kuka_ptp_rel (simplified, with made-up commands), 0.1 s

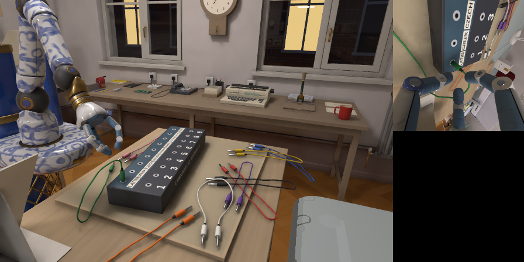R joints -36 9 -49 130 80 10 -73, 546 -79 154, 67 -7 -74, 72 -22 66, 23, tips 0 -19 145, 17 10 145, -17 10 145. Torso joints 507. Base. Camera 1095 -556 478, -45 82 -36, 87 49 1

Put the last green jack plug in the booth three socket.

PTP_REL {A1 -1.17, A2 1.17, A3 -2.63, A4 -2.07, A5 -6.70, A6 5.33, A7 8.72}
GRIP(0.0)
SET_thumb({thumb_x 0.0, thumb_y 1.6, thumb_z -0.5})
SET_index({index_x -1.7, index_y -0.8, index_z -0.8})
SET_middle({middle_x 1.8, middle_y -1.0, middle_z -1.1})
